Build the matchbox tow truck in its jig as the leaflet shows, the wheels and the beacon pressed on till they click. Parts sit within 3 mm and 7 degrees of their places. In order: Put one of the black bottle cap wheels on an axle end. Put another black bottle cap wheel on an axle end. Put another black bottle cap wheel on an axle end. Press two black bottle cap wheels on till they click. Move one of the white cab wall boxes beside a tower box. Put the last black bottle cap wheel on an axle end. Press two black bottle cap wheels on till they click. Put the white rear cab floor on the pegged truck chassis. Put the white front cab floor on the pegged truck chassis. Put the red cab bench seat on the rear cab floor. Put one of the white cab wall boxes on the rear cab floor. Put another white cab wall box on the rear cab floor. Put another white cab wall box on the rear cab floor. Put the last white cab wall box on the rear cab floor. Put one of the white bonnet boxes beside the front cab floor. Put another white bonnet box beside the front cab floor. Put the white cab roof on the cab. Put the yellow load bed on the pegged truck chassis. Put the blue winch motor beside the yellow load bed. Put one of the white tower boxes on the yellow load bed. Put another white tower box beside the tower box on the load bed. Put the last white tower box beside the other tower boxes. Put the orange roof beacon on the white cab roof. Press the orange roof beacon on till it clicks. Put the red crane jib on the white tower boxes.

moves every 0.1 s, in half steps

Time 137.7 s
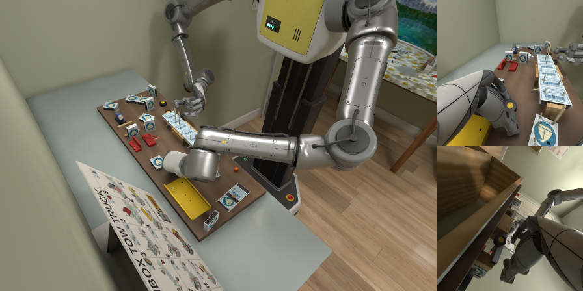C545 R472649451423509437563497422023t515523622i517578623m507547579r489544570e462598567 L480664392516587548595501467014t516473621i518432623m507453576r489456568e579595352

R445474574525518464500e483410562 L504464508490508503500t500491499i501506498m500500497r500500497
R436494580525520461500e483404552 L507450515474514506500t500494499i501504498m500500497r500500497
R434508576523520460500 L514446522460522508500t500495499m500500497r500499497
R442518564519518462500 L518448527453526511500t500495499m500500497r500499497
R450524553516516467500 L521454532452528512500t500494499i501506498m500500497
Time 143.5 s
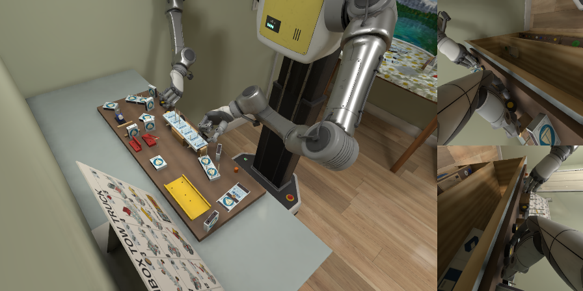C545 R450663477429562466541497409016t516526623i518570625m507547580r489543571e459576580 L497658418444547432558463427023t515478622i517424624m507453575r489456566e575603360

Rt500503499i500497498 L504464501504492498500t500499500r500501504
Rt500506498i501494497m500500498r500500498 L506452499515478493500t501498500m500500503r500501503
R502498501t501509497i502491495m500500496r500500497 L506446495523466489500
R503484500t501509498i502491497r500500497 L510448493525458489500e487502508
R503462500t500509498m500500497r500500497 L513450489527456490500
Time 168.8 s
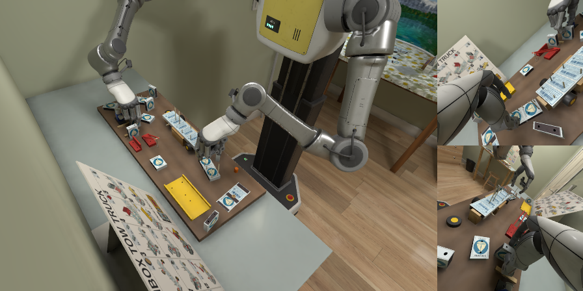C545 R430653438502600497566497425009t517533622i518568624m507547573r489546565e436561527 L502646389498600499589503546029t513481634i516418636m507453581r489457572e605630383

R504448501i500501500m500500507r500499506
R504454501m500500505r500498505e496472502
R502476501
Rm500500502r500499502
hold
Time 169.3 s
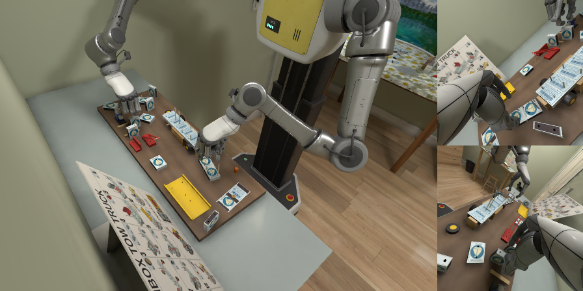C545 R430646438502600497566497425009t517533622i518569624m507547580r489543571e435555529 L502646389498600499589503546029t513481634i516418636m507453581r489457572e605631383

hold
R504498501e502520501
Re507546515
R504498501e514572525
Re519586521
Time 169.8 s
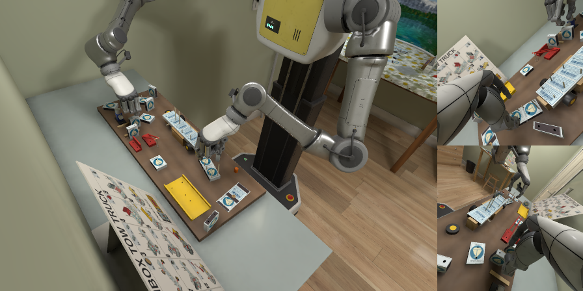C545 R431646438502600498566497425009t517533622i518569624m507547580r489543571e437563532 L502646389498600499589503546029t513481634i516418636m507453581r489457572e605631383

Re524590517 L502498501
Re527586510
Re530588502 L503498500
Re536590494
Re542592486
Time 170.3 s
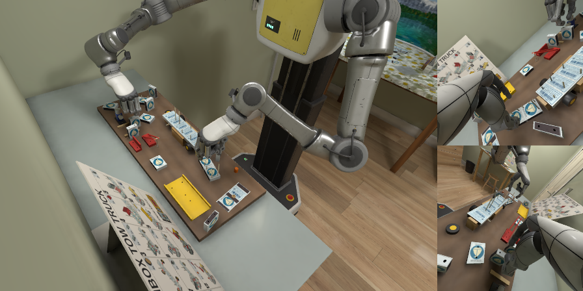C545 R431646438503600497566496425009t517533622i518569624m507547580r489543571e444587536 L502645389498600499589503546029t513481634i516418636m507453581r489457572e605631383

Re545590475
R504500498e549588466
Re554584455
Re557576445
R504498498e558570436
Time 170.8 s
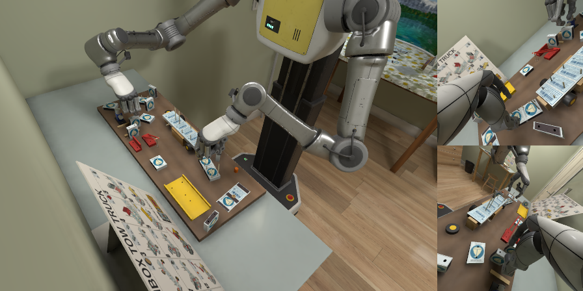C545 R430646438503600497566496425009t517533622i518569624m507547580r489543571e458610527 L502645389498600499589503546029t513481634i516418636m507453581r489457572e605631383

Re559560427
Re560550420
Re559540414
R505498496e539524435
Re516506467
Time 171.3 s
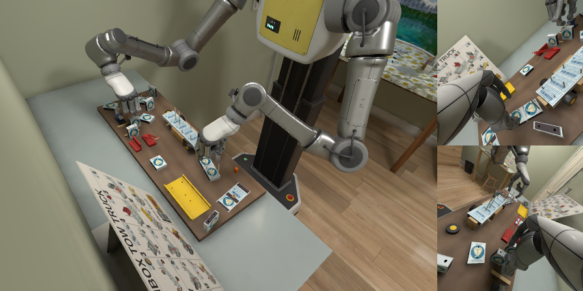C545 R431647438503600497566496425009t517533622i518569624m507547580r489543571e473623510 L502646389498600499589503546029t513481634i516418636m507453581r489457572e605631383

hold
hold
hold
R513482509493498510500t499497500i499502499e502506528
R528468522484496518500t499494500i499505499e508516562
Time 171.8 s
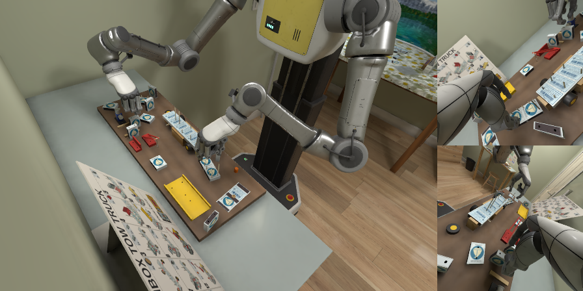C545 R432644439498600494567497426011t517531622i518571623m507547580r489543571e474623511 L502646389498600499589502546029t513481634i516418636m507453581r489457572e605631383

R547464538474492526500t499491500i499508500e521524598
R560470547468490531500t499492500i499507500e532526624
R569480554464490533500e552528630
R571490555462488532500
R571500555461488531500
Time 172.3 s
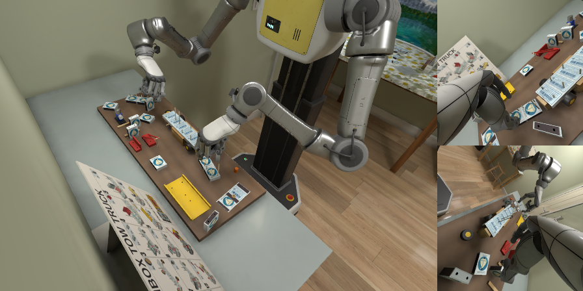C545 R447638451471589464574497433024t515523622i517578623m507547580r489543571e486631541 L502645389498600499589503546029t513481634i516418636m507453581r489457572e605631383

R568514553461488531500
R561534548461488531500e636528582
R551550542462490529500e638520569
R532562528471492521500e606510544
R515564513481496513500
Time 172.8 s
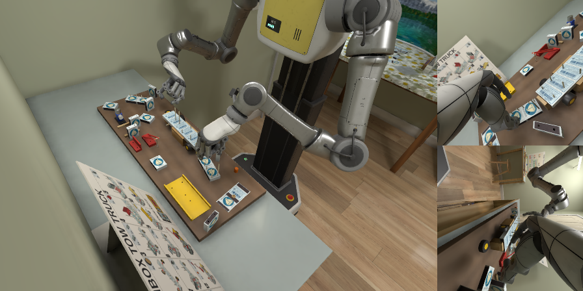C545 R459649460456564437580496441024t515522622i517579623m507547580r489543571e519637561 L503645389498600499589503546029t513481634i516418636m507453581r489457572e605631383

R505554503
R503540500
R502520501
hold
R503498502
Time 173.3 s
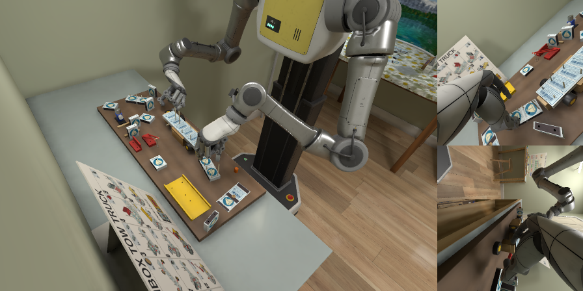C545 R459656460455562435580496441024t515522622i517579623m507547580r489543571e524637562 L502645389498600499589503546029t513481634i516418636m507453581r489457572e605630383

hold
R502502501
R502516501499498502500
R502530501
R500532503
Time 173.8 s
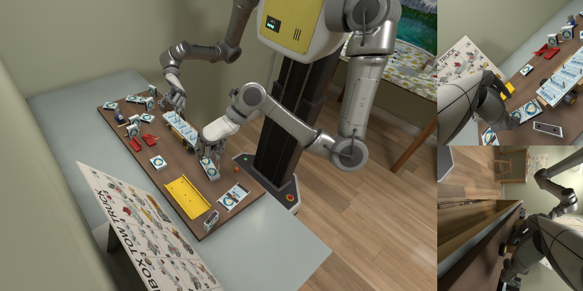C545 R459661460456561435581496441024t515522622i517579623m507547580r489543571e524637562 L502645389498600499589503546029t513481634i516418636m507453581r489457572e605630383

R502524501e506504492
R502512501
hold
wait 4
R500498500
hold
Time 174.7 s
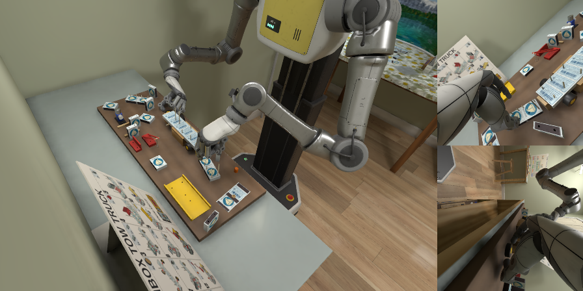C545 R459663460456561435581496441024t515522622i517579623m507547580r489543571e525638561 L502645389498600499589503546029t513481634i516418636m507453581r489457572e605631383

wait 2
R503500500t500504500i500497500
Rt501505500i501495500
hold
Rt501505500i501496500
Ri500496500
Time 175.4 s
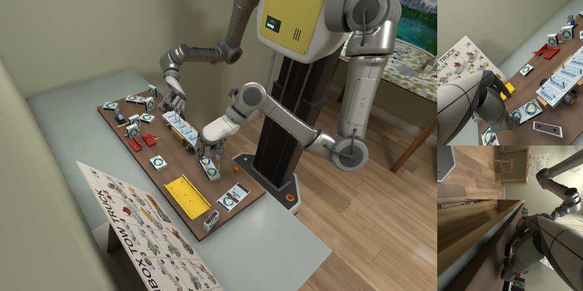C545 R458663460456561435581496441018t516525622i518573623m507547580r489543571e525638561 L502645389498600499589503546029t513481634i516418636m507453581r489457572e605631383

Rt501505500i500496500
Rt501505500i500496500
Rt500502500i500500501
Rt500503499i500498499
Rt500506499i501495498m500500497r500500498
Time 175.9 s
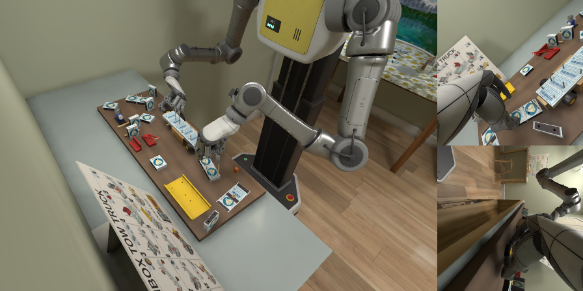C545 R458663460455561435581496441015t516527622i518571624m507547580r489543571e525638561 L502645389498600499589503546029t513481634i516418636m507453581r489457572e605631383

Rt500508498i501492497r500500497
R503498500t500508498m500500496r500500497
R503486500t501509498m500500497r500500497
R502470501501500498500t501508498i501495498m500500497r500500497
R501450498506500495500t500505499i500497499m500500497r500500497
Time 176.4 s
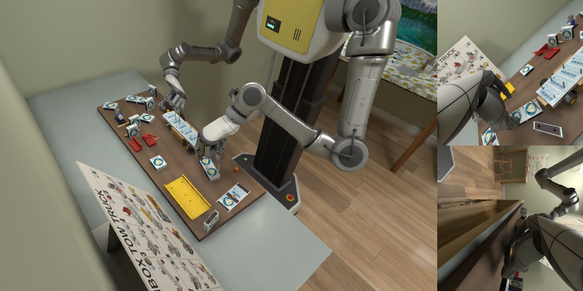C545 R459660460456562435581496441013t516528622i518569623m507547575r489543566e524638562 L502645389498600499589503546029t513481634i516418636m507453581r489457572e605631383

R500436493513502489500t500503499m500500497r500501497e458498487
R499440484524502480500t500503500e430498470
R496450478532502469500t500504500m500501498r500501499e404494456
R492458470537504465500t500505499i501495498r500501499e391490442
R492466463538504463500t500506499i501494498m500501498r500501498e392484431
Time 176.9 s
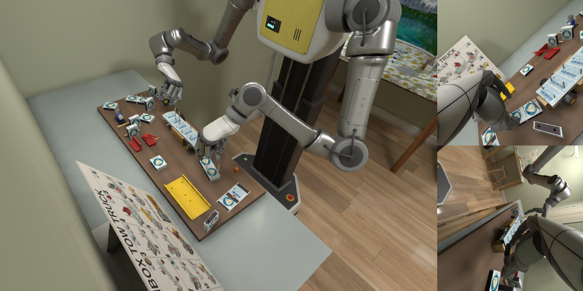C545 R458647456470583453578493438014t516528622i518570623m507548571r489545563e505636553 L502646389498600499589503546029t513481634i516418636m507453581r489457572e605631383

R493472458537502462500t500507498m500501498e398478423
R494478457535502461500t500508498i501493497m500501498r500501498e409476418
R495484452535504461500t500505499i501495499e414468424
R495492452535504461500t500504499i501496499e409454438
R494500454534504463500t500504499m500499501r500500501e408444450
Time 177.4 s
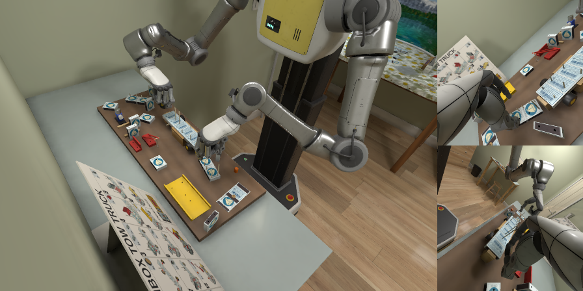C545 R457644445503599484573487433014t516528622i518570624m507549569r489546561e480628534 L502645389498600499589503546029t513481634i516418636m507453581r489457572e605630383

R492506455532504462500e425450444
R494514457529504459500t500505499i500494498e444458433
R497520459529504459500t500506499m500500499e453458435
R497528466529504459500t500507498i501493497m500501499r500500499e465464431
R498536472529504459500t500508498i501492497m500501498e471466430
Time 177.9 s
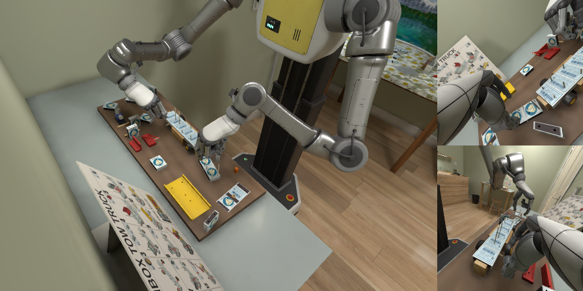C545 R457648435539591513565482426014t516528622i518569624m507548569r489546562e465616518 L502645389498600499589503546029t513481634i516418636m507453581r489457572e605631383

R501542481525504461500t500508498e478468438
R500544490520504468500t500508498e489476443
R503540500510504483500t500508498e501490461
R505530503503502495500e506500482
R507514505
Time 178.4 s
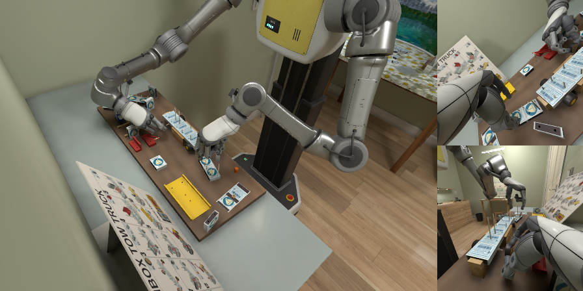C545 R458659433561576524558479421014t516529622i518569623m507549568r489546561e462612507 L502645389498600499589503546029t513481634i516418636m507453581r489457572e605631383

Rt500505499i501495498
Rt500503500i501497499m500500501
Rt500503500m500499503r500500502
R502500501r500499502
R507500505499502502500m500499503r500499502
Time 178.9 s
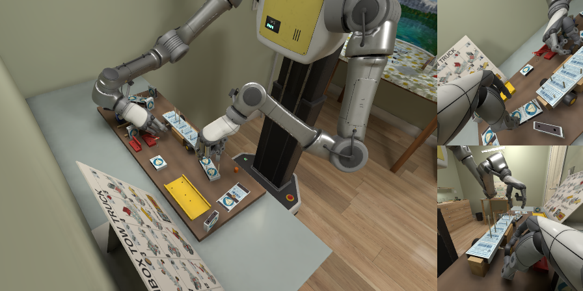C545 R458659433560576524558479421014t516528622i518570623m507548570r489546562e463613507 L502646389498600499589503546029t513481634i516418636m507453581r489457572e605631383

R511498505499504502500
R510496507
R508498506
R507500505
R508498506
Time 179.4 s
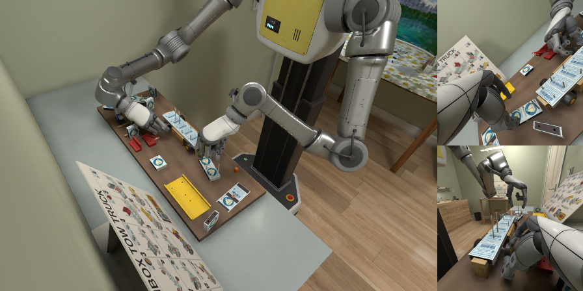C545 R460660434560577523557479421014t516528622i518570623m507547572r489545563e464614510 L502645389498600499589503546029t513481634i516418636m507453581r489457572e605631383

R510498507
R510498507
hold
Ri500497499r500500501
hold
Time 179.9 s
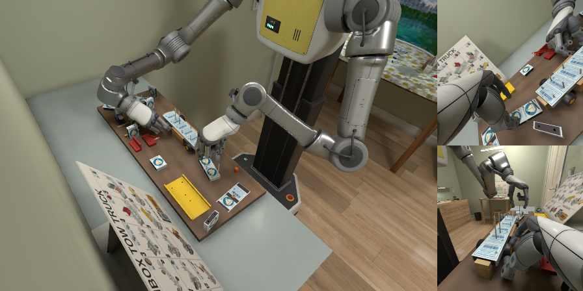C545 R461659435560577523557479421014t516528622i518570623m507547572r489545563e464615512 L502645389498600499589503546029t513481634i516418636m507453581r489457572e605631383

hold
Rt500502500i500498500
R502496501t500501500i501500500r500500499
Rt500499500i500501500
hold
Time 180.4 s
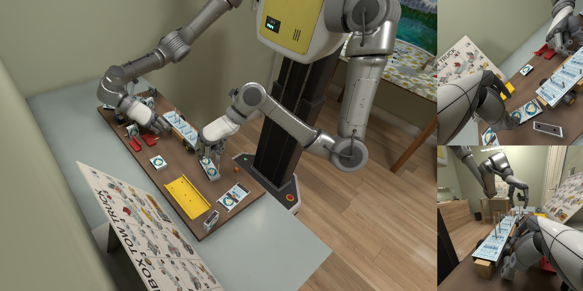C545 R461659435560577523557479421016t516527623i518571624m507547572r489545563e464615512 L502645389498600499589503546029t513481634i516418636m507453581r489457572e605631383

Rt500499500i500501500
Rt500498500i500501500
Rt499495500i499504500
R502496501t499496500r500500501
R500484500t500498500i499504500m500500504r500499504
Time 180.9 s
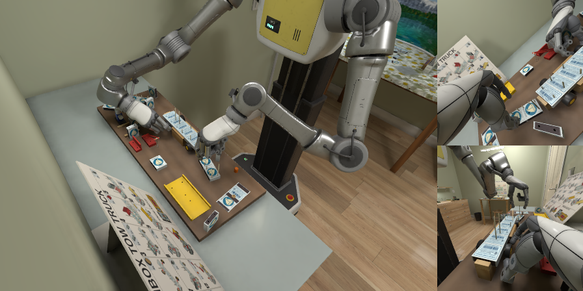C545 R461659435560577523557479421022t515523623i517575624m507547572r489545564e464615512 L502645389498600499589503546029t513481634i516418636m507453581r489457572e605631383

R498470499502504501500t500501500m500500506r500499506
R498460499500518507500i500502500m500500506r500499506
R500456503495534514500m500500504
R503458507494544518500
R506466509498550520500m500500502r500500501
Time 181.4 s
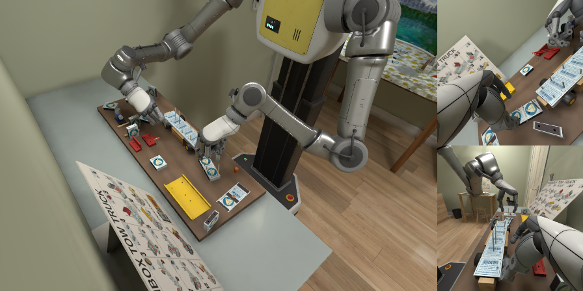C545 R460649435555584507537483409022t515524623i517577624m507547579r489544570e466618525 L502645389498600499589503546029t513481634i516418636m507453581r489457572e605631383

R507472507499552522500
R508472506499552522500
R509472504502554521500
R513474506505554521500e550530540
R516474509505552521500e554534524
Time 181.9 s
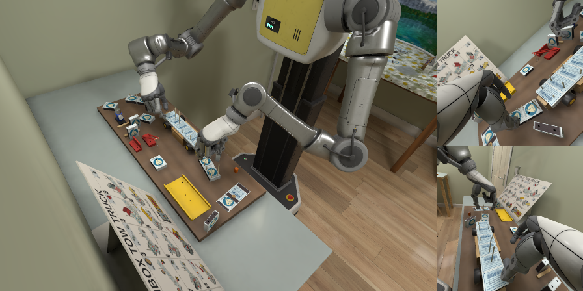C545 R461642436535593487492489401022t515524623i517577624m507547580r489544571e477625542 L502645389498600499589502546029t513481634i516418636m507453581r489457572e605631383

R517476510508550520500e556536508
R520484509511552520500
R524492512513552519500
R525498513514552518500
R524504512516552516500
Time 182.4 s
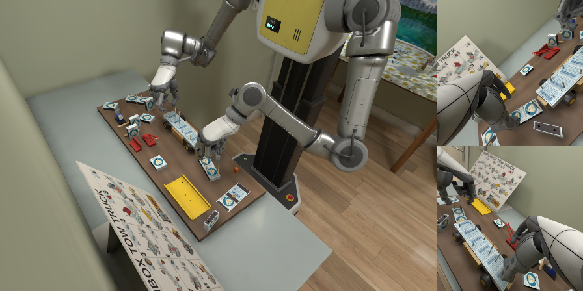C545 R465640439512598486448494415022t515524623i517577624m507547580r489544571e492634542 L502645389498600499589503546029t513481634i516418636m507453581r489457572e605631383

R522514511520552514500
R520518507521550512500
R515522503519546511500
R510524503516538509500
R506516502511522505500
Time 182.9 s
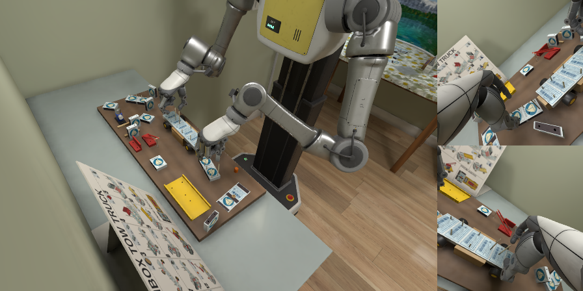C545 R468645441500600498419498442022t515524623i517577624m507547580r489544571e505640530 L502646389498600499589503546029t513481634i516418636m507453581r489457572e605631383

hold
hold
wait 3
R502500501
hold
hold
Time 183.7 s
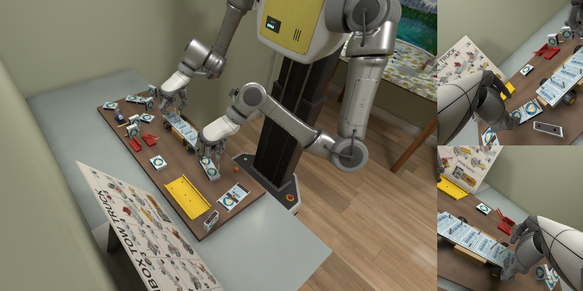C545 R468645441499600499418499443022t515524623i517577624m507547580r489544571e505641529 L502645389498600499589503546029t513481634i516418636m507453581r489457572e605631383

hold
R500500503t499497500i499503500
R502502501t499494501i499506501
Rt498491504i499509504
Rt498489507i500510507
Rt497486509i500510509
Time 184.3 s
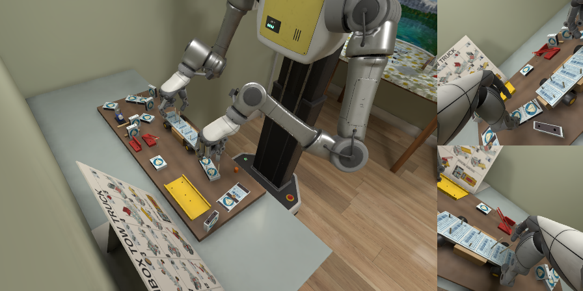C545 R468646441499600499418499443039t513512628i516589630m507547580r489544571e505641529 L502645389498600499589503546029t513481634i516418636m507453581r489457572e605631383

Ri500510507
Rt498488504i500509504
R500502503t499493501i500510501
R500516503
R500530503t500498500i500503500
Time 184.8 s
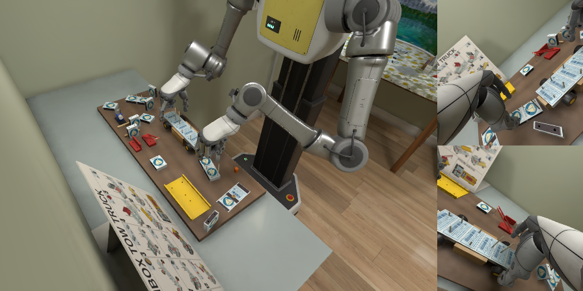C545 R468648441499600499418499443060t510499634i516604635m507547580r489544571e506641530 L502645389498600499589503546029t513481634i516418636m507453581r489457572e605631383

R500538503
R502538501t500499500
R502528501
R502520501
hold
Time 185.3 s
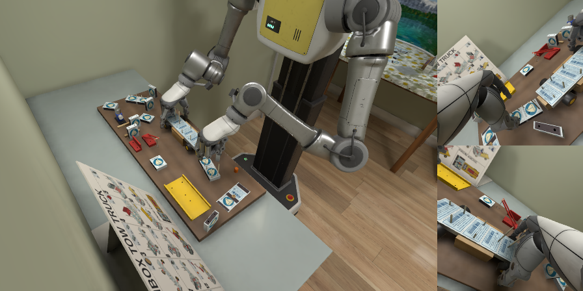C545 R468657441499600500418499443061t510498634i516604635m507547580r489544571e509641534 L502645389498600499589503546029t513481634i516418636m507453581r489457572e605631383

hold
hold
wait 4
R499498502t500503500i500497500 L500522503
Rt501504500i500495500 L499548504
Rt501504500 L499558504e520508514
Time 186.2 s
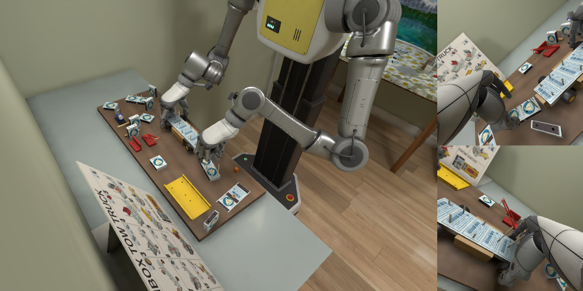C545 R468656441499600499418499443057t510501634i516601636m507547580r489544571e509641534 L502651389498600499589502546029t513481634i516418636m507453581r489457572e606632384

R502500501t501504500i500496500 L500554503e519506511
Rt501504500i500496500 L502542501e516504509
Rt500499500i500496500 L502528501e510504507
Rt500508501i501493501m500500499 L502512501e505502503
Rt501522500i501480500m500500497r500500497 Le502500501
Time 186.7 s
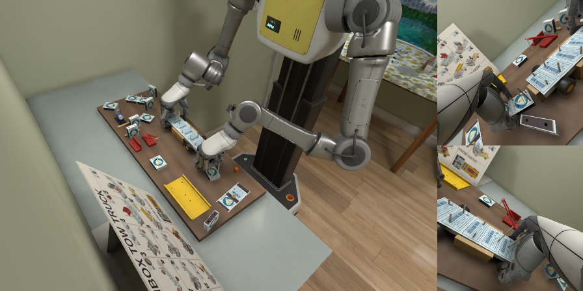C545 R468657441499600499418499443053t511503634i516597635m507547580r489544571e509641534 L502661389498600499589502546029t513481634i516418636m507453581r489457572e610633387

Rt502535497i502468497m500500496
Rt502538495i503464495r500500497
Rt502538495i503463495m500500497r500500497
Rt502537495m500500497r500500497
Rt502537495m500500497r500500497
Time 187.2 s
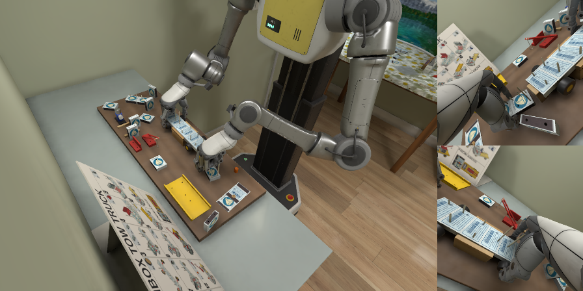C545 R468656441499600499418499443048t511507634i517595636m507547575r489544566e509641534 L502660389498600499589503546029t513481634i516418636m507453581r489457572e610633387

Rt502537495m500500497r500501497
Rt502537495m500500497r500501497
Rt502537495m500500497r500501497
Rt502537495m500500497
Rt502537495m500501497r499501498
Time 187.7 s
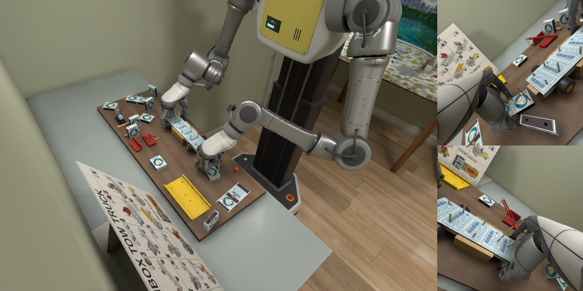C545 R468656441499600499418499443048t511507634i517595636m507547570r489545561e509641534 L502660389498600499589503546029t513481634i516418636m507453581r489457572e610633387

Rt502537495
Rt502537495r500501499 L500498503
Rt502537495
Rt502537495
Rt502537495
Rt502537495
R502498501t501519499i501481499 L500500500t501496500i500504500
